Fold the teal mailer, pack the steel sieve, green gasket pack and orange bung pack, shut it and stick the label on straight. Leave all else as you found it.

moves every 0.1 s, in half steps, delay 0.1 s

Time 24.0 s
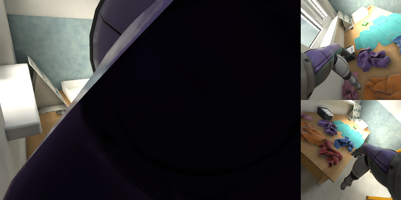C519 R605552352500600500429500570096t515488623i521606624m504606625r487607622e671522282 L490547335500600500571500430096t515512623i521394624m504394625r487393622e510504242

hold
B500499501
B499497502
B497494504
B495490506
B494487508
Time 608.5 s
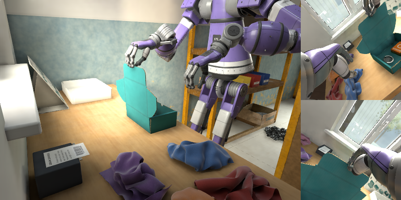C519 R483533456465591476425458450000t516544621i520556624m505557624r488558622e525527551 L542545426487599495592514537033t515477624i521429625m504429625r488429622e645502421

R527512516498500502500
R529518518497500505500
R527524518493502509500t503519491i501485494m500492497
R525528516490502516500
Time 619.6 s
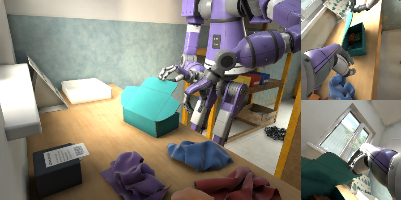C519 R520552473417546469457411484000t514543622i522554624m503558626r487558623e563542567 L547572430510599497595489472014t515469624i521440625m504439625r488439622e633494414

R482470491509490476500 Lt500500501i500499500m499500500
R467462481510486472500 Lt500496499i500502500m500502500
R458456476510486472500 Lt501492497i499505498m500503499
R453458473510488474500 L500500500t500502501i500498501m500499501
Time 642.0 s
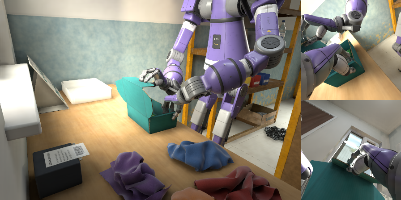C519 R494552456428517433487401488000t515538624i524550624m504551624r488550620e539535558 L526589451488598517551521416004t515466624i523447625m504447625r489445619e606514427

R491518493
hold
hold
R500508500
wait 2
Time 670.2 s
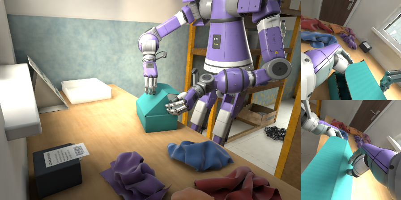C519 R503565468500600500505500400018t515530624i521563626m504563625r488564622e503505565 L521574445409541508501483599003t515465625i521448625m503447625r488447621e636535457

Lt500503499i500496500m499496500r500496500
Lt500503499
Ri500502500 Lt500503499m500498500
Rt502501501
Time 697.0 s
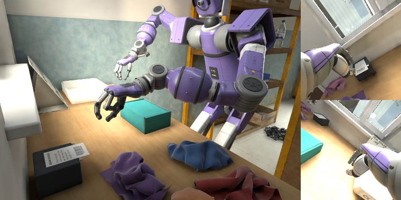C519 R460563530485598487425480437019t515530624i521563625m504564626r488564622e514470599 L465562388456585471571553547021t515471624i524436625m506434625r490460565e577544395

L500530500490500514500t500500501i500501500m500502499
L500548500484500525500t501492498i500504499m500506499r500500498
L500554498482500529500t500498500i500499500m500501500r500501500
L497552496484500527500i500498500r500500501
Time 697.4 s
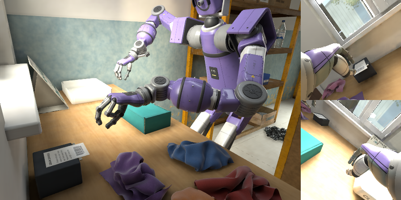C519 R460563530485598487425480437019t515530624i521563625m504564626r488564622e514470599 L465570387444574463562567541015t516468623i524438625m506438625r490460565e581552400

L493548497485500522500r500500501e507540535
L491542495487500520500e501532532
L491534493489500518500
L489530492490500514500
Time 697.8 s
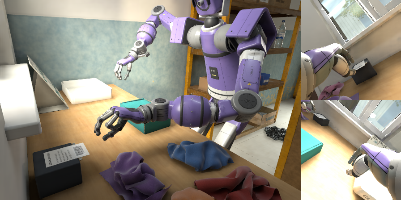C519 R460563530485598487425480437019t515530624i521563625m504564626r488564622e514470599 L463578386434561456551579534020t515471625i524435625m506436625r490460566e582560407

L486524490494500511500
L482518487495500509500t500499500i500501500m500501500
L475516484495500507500
L469510481t500498500i500502500m500502500
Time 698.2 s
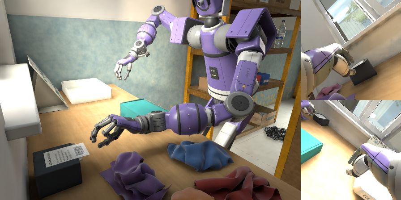C519 R460563530485598487425480437019t515530624i521563625m504564626r488564622e514470599 L458583383430554454545584530019t515470625i524436625m506436625r490460566e577561411

L462508475498500502500t500495499i500501500r500500499
L462504475t500499500i500499500m500501500r500500499
L478502485i500501500r500500501
Lr500500501
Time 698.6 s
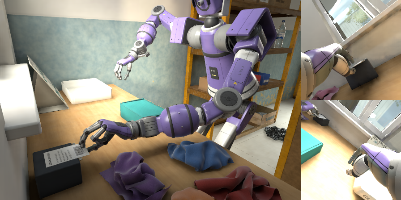C519 R460563530485598487425480437019t515530624i521563625m504564626r488564622e514470599 L451584378429553454544585529016t515468624i524436625m506438625r490460566e568558413

hold
Lt500496500i500502500m500504500
Lt500495500i500504500m500505500
Lt500495500i500504500m500505500
Lt500495500i500504500m500505500
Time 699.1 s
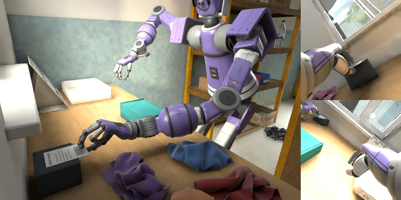C519 R460563530485598487425480437019t515530624i521563625m504564626r488564622e514470599 L451584378429553454545585529009t515465625i524440625m506441625r490460566e568558413

Lt500495500i500504500m500505500
Lt500495500i500504500m500505500
Lt500495500i500505500m500501500
Lt500498499i500505500m500500499
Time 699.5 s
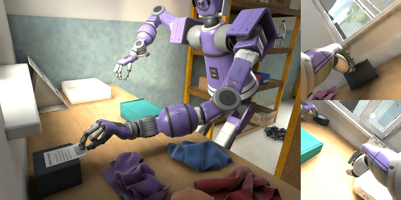C519 R460563530485598487425480437019t515530624i521563625m504564626r488564622e514470599 L452584378429553453545585529001t515461625i524445625m506445626r490460566e568558413

Lt500494498i500501499m500503498
Lt501483493i498506497m499509496r500500498
Lt503472488i497510495m499513494r500500497
Lt504468484i497514494m499516492r500500497
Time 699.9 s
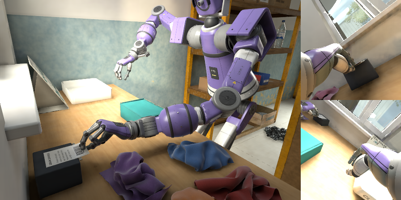C519 R460563530485598487425480437019t515530624i521563625m504564626r488564622e514470599 L451583378429553453544585529000t515459624i524446625m506446625r490460565e568558413

L500504500500500500500t504470485i497514493r500500497
L500506500t504472486m500517491r500500497
Lr500500497
L502506500r500500497
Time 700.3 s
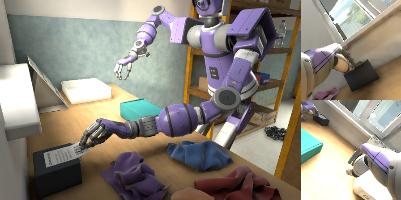C519 R460563530485598487425480437019t515530624i521563625m504564626r488564622e514470599 L451583378429552453544585529000t515457624i524447625m502446625r490460561e568558413

L505504503r500499497
L509500507
L516494510
L522488515t503474486i496515493m502517490r500499498
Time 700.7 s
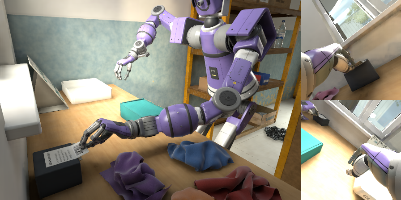C519 R460563530485598487425480437019t515530624i521563625m504564626r488564622e514470599 L452583379429553453544585529000t515456624i524446625m503446626r490459558e570559413

L522484515
L527482518
L536474525t502474487i499516493m501514492r500499499
L547462529e553506478
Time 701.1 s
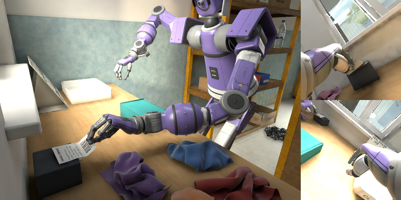C519 R460563530485598487425480437019t515530624i521563625m504564626r488564622e514470599 L458579383429553453544585529000t515456623i521445625m504449624r490458556e579562411

L553446532e554498471
L554434534e552494472
L550422533e544488473
L538428526e531484475
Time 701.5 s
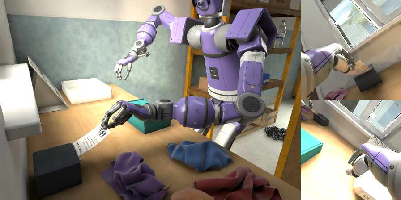C519 R460563530485598487425480437019t515530624i521563625m504564626r488564622e514470599 L469567390429553453544585529000t517457624i526447624m505448625r490457556e590560405

L520456513
L505486503t500472486m499513492
hold
hold
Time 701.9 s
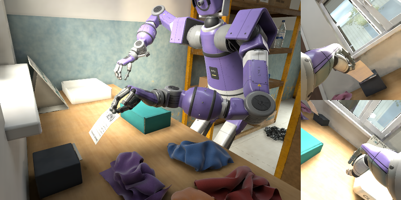C519 R460563530485598487425480437019t515530624i521563625m504564626r488564622e514470599 L473559393429553453544585529000t517457624i526447624m509448625r490457556e591559403

Lt499472486m496511494 B500499500
B499493500
B499485500
Lm500514491 B499477501
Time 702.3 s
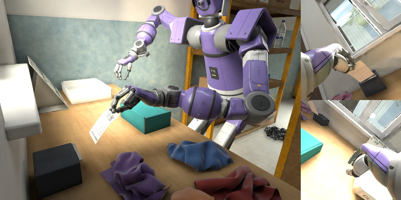C519 R459563531485598487425480437019t515530624i521563625m504564626r488564622e513470601 L472559394429553453544585529000t516457624i525448624m504448625r490457556e590559406

B499473501
B499474501
B499479501
B499487500
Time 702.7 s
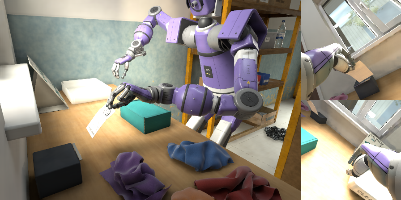C519 R454563541485598486425480437019t515530624i521563625m504564626r488564622e507470610 L467559403429553453544585529000t515457624i525448624m504448625r490457556e585559415

hold
hold
hold
hold
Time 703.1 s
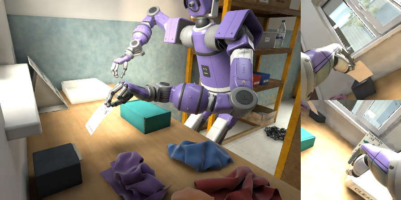C519 R453563543485598487425480437019t515530624i521563625m504564626r488564622e507470611 L466559405429553453544585529000t515457624i525448624m504448625r490457556e584559416

Li494515493m501515492
L500500500
hold
Li502515493m500511493
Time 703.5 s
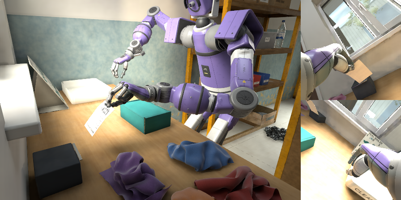C519 R453563543485598487425480437019t515530624i521563625m504564626r488564622e507470611 L466559405429553453544585529000t515457624i517447624m505450624r490457556e584559416

hold
Lt499473486m499510494
R502488490502494500500r500501500 L508498515m497510495
R509458466504482499500 L529496554
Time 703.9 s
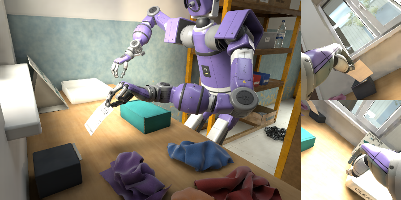C519 R453563543485598487425480437019t515530624i521563625m504564626r488564622e507469611 L466559405429553453544585529000t516457624i520448624m509448625r490457556e585559416

R518442445506470497500 L543494584500498500500
R522456434508466497500 L549492596m498512493e516526528
R522480434508466497500t500499500i500501500m500501499 L546492590e510524527
R519496436505466495500 L542494587e509526531
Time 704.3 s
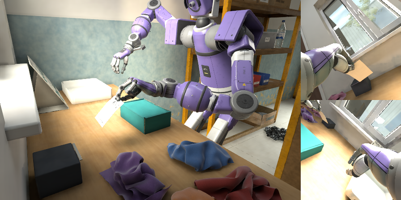C519 R457554531489599489440484421019t515530624i521563625m504564626r488565622e504458600 L475557423430553453544585530000t515457624i521447624m509448625r490457556e588564422

R519502436505466495500m500501500 L541494585500498500500e506528538
R518504434506466497500 L540494579e504526540
R520508434506466497500t500499500i500501500r500501500 L537496573e504526540
R520514434506466497500 L535498570e502524540
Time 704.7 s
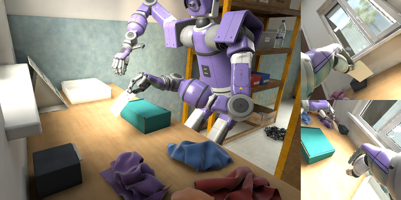C519 R461554517494599492462490408021t515529624i521564625m504565625r488565622e495456589 L484556440430553452544585530000t515457624i521448624m509448625r490457556e590570430

R519520436506466497500 L532498564e502522538
R519526436506464497500 L529498560500498500500e502520538
R519532436506464497500m500501500r500501500 L527496557
R518542434506466499500 L526496551
